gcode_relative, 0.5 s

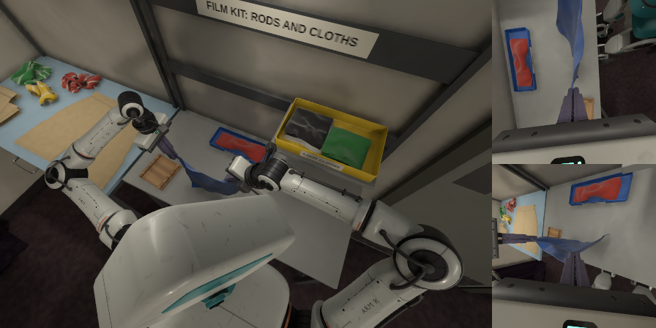R 344 116 304, 11 58 -81, 0 -81 -58, 2. L 353 368 262, 5 -15 -99, -100 -6 -4, 2. Base. Camera 79 -79 973, 44 22 -87, 44 -90 -1

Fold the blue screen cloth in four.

T1 G91 G1 X-8.0 Y1.9 Z-7.6 A3.9 B2.8 C-4.5 S0.0
T2 G91 G1 X-1.1 Y6.5 Z25.7 A6.4 B1.2 C-1.6 S0.3
